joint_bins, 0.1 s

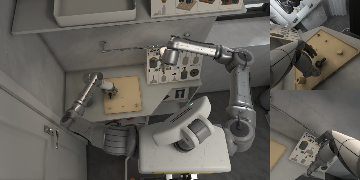R joints 76 35 -65 102 -133 89 -101, 605 8 361, 0 0 -100, 100 0 0, 104, tips 9 -10 133, 25 112 135, 7 113 135, -11 113 131. L joints 20 48 -30 83 89 -71 -80, 525 362 49, -1 0 -100, 1 100 0, 52, tips 13 -17 134, 25 -85 135, 7 -84 136, -11 -44 71. Torso joints 916. Camera -58 169 1388, 41 0 -91, 0 -100 0

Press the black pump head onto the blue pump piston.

128 128 128 128 128 128 128 255 128 128 128 128 128 128 128 128 128 128 128 128 129 127 128 125 128 128 126 104 128 127 128 127 129 127 128 130 128 128 128 128 128
